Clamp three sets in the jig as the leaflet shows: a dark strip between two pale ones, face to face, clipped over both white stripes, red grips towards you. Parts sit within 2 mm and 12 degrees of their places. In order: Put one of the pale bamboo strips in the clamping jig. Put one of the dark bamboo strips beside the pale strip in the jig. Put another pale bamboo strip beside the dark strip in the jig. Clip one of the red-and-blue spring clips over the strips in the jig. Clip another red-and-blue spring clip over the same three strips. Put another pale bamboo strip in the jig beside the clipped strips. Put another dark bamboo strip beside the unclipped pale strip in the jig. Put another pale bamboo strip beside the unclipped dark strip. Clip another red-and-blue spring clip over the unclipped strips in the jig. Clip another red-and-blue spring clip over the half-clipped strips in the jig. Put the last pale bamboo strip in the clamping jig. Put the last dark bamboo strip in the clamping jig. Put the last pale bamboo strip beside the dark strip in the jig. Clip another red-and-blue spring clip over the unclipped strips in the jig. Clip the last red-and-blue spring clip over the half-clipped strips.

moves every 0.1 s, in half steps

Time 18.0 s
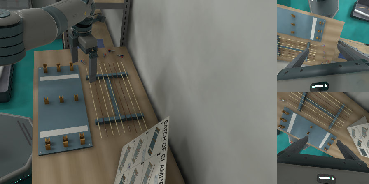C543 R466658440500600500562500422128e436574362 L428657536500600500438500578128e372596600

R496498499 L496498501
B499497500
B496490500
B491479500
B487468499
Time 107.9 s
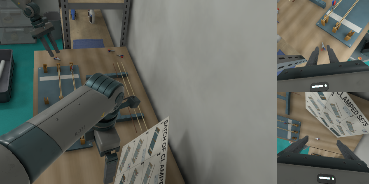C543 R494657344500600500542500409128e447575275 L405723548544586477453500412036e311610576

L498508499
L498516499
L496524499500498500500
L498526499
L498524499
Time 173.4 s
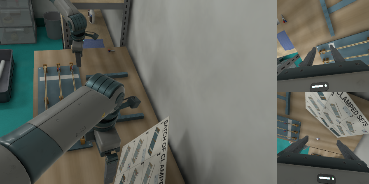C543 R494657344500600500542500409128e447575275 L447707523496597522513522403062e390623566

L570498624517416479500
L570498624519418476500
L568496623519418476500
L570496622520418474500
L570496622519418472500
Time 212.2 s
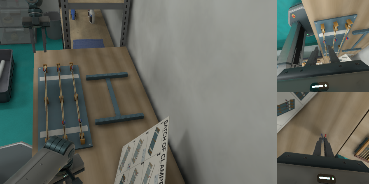C543 R465721346500600500418500442011e434620274 L397694512518576438596500529040e319597580

R521466532500428500500
R521488534502420499500
R522496536502418499500
R523498533500418500500
R524498535500418500500
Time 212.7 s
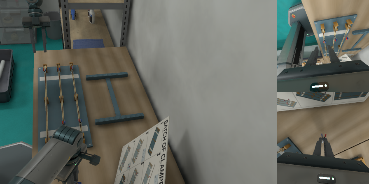C543 R471716354500600500468500405011e439624278 L397694512518576438596500529040e319597580

R524500535500418500500
R524500535500416500500
R522500536500416500500
R524498535499418498500
R524498535499418498500
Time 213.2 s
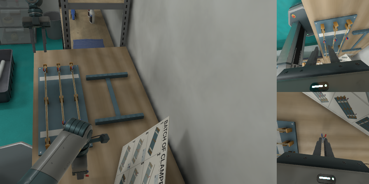C543 R476717362500600500528500404011e444630284 L397694512518576438596500529040e319597580

R524498535500418500500
R524498535500416500500
R524498535500416500500
R523498533502418499500
R522498536502418499500
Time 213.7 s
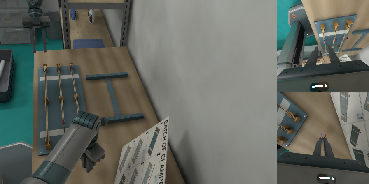C543 R481716369500600500578500437011e450634290 L397694512518576438596500529040e319597580

R521498534500418500500
R524498535499416498500
R524498535499416498500
R524500535500418500500
R524502535500418500500
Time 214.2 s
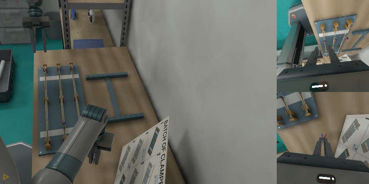C543 R487716377500600500600500493011e457636297 L397694512518576438596500529040e319597580

R523508533500422500500
R517530524502438499500
R510550516502460499500
R504548507502480499500
R501532502499492498500
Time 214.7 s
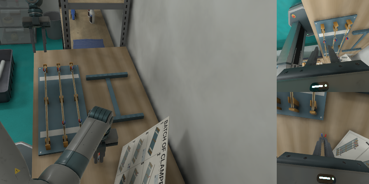C543 R490724381500600500596500528011e460640303 L397694512518576438596500529040e319597580

R498514499
hold
hold
R500498500
hold
hold
